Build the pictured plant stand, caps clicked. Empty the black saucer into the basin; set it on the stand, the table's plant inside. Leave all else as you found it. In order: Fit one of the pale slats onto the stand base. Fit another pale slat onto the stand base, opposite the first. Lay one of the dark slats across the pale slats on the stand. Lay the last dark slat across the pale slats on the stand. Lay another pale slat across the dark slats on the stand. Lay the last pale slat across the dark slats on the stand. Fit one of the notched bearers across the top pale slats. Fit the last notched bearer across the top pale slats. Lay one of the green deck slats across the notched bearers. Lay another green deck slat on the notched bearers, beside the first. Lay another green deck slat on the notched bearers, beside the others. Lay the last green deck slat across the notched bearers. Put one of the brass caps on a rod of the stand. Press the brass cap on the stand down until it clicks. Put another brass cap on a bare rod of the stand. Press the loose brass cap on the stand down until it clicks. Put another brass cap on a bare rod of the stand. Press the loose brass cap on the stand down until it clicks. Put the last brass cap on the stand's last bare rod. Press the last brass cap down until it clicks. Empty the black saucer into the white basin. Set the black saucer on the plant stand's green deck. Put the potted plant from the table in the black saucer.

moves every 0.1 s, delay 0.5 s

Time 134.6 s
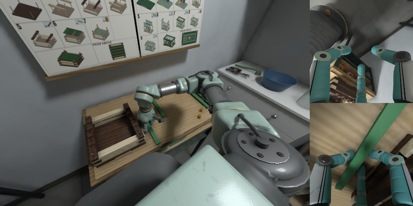C545 R487639340500600500412500453033t500476646i521512646m479512647e556572352 L377604230500600500405500470049t500533647i528483646m472484647e371550159 E466546

R501467500
R501451500t500522489i487486489m513486489
R498440498500497500500
R493436493500490499500
R486445486500481499500
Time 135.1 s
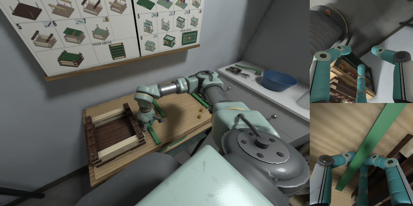C545 R487639340500600500412500453015t500477645i506510641m494510641e556572352 L377604230500600500405500470049t500533647i528483646m472484647e371550159 E466546

R479461480501471499500e469468506
R475479476501464499500
R472491474502460499500
R472497473502459499500
R472499473502459500500
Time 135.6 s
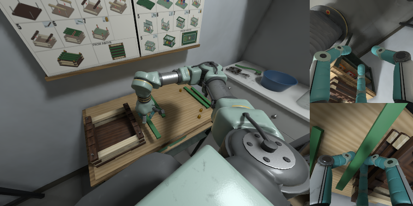C545 R486620339500600500413500450014t500478645i506510641m494510641e555562354 L377604230500600500405500470049t500533647i528483646m472484647e371550159 E466546

R472499474502460500500
R472499474501460500500
R472499474501460500500
R472499473501459500500
R473499474502460500500
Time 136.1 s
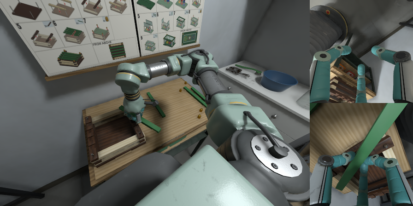C545 R476610330501600502447503415014t500478645i506510641m494510641e541551355 L377604230500600500405500470049t500533647i528483646m472484647e371550159 E466546

R473500475502461500500
R478505478502467501500
R484512484501476501500
R492513491501486501500
R497510496
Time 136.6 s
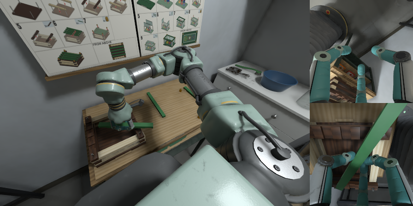C545 R464610319499600504504504400014t500478645i506510641m494510641e524548354 L377604230500600500405500470049t500533647i528483646m472484647e371550159 E466546

R501504499500498500500
R502500499
hold
hold
R501499500495500498500t500521490m513485488
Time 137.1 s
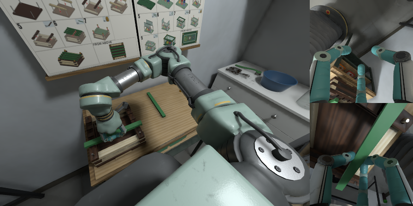C545 R454613311497600506546507411014t500478645i506510641m494510641e512547351 L377604230500600500405500470049t500533647i528483646m472484647e371550160 E466546

R501499501490500496500
R501500502486500494500
R502500503485501493500
R502500503485501493500
R502501502485501493500
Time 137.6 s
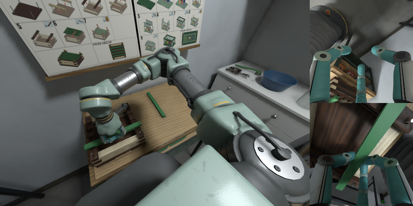C545 R454615311497600506548507412014t500478645i506510641m494510641e511548350 L377604230500600500405500470049t500533647i528483646m472484647e371549160 E466546

R501502501
R502504500
R501504501499500499500
R501503502
R500502502501500501500
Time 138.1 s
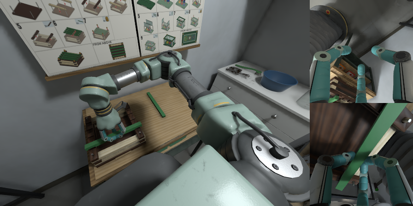C545 R454615311506599486547485413014t500478645i506510641m494510641e513551351 L377604230500600500405500470049t500533647i528483646m472484647e371549159 E466546

R501502500504500502500
R502502498510500506500
R503502496516500509500
R503502495518500510500
R503502495516500509500
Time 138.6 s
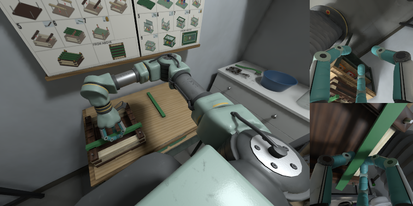C545 R454617312509597480546478414014t500478645i506510641m494510641e514554351 L377604230500600500405500470049t500533647i528483646m472484647e371550159 E466546

R501502496511500506500
R500501497
R498500498
R498500498
hold
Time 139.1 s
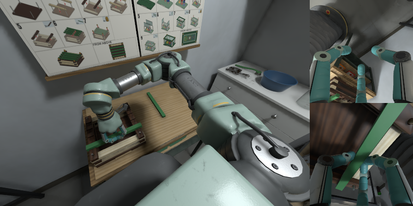C545 R454618311500600497547497412014t500478645i506510641m494510641e514552351 L377604230500600500405500470049t500533647i528483646m472484647e371550160 E466546

R500500499
R501501499
R502502500
hold
R502500500t500521490i488486489m512485489
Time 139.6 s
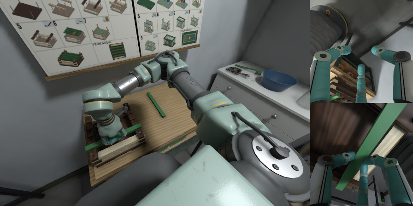C545 R454619311496600504547505412014t500477646i506510641m495510641e512551350 L377604230500600500405500470049t500533647i528483646m472484647e371549160 E466546

hold
hold
Rt500511496i494493495m506493495
Rt500501500i499500500m501500500
Rt500498500i501501500m499501500
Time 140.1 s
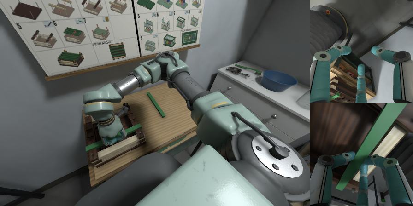C545 R454619311496600504547505412014t500477646i506510641m495510641e512552351 L377604230500600500405501470049t500533647i528483646m472484647e371550160 E466546

Rt500497500i502501500m498501500
Rt500497500i503501500m497501500
Rt500497500i503501500m497501500
hold
Rt500499500i508502503m491502503
Rt500501500i511502504m489502504
Rt500501500i511502504m488502504
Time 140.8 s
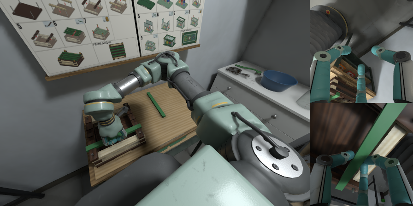C545 R454620311496600504547505412019t500474646i508511641m493511641e512552351 L377604230500600500405500470049t500533647i528483646m472484647e371549160 E466546

R502497500t500500501i508501503
R502493500i505501502m495501502
R502487500m497500501
R501481499
R502478501500499500500i501500500
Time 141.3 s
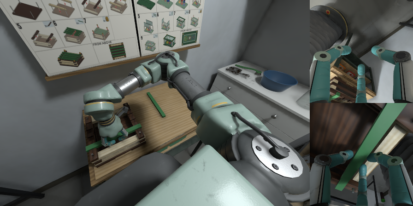C545 R454620311496600504547505412031t500473646i517513644m483513644e512552351 L377604230500600500405500470049t500533647i528483646m472484647e371549160 E466546

R505478504500497500500
R512483516500490500500
R521491531500482499500
R529498545500474499500
R535503553499470499500
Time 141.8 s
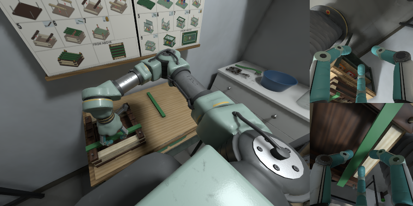C545 R454616311496600504547505412039t500472647i523514647m477514647e512550351 L377604230500600500405500470049t500533647i528483646m472484647e371549160 E466546

R536504556499468499500
R537504556500467499500
R536505555500466499500
R536505555500466499500
R535506555500467499500
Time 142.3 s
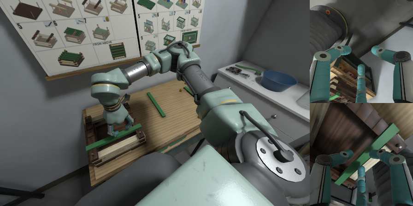C545 R461611321496600503565505424039t500472647i524514647m476514647e522544353 L377604230500600500405501470049t500533647i528483646m472484647e371549160 E466546

R536509555500467499500
R535512555501468499500
R536516554501468499500
R535519553501468499500
R534520552501468499500
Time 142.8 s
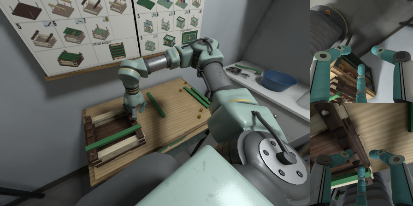C545 R475614345497600500592503462039t500472647i524514647m476514647e544542355 L377604230500600500405500470049t500533647i528483646m472484647e371550159 E466546

R533521551501469499500
R532520550501470499500
R527520542501475499500
R519520528501482499500
R510516514501490500500
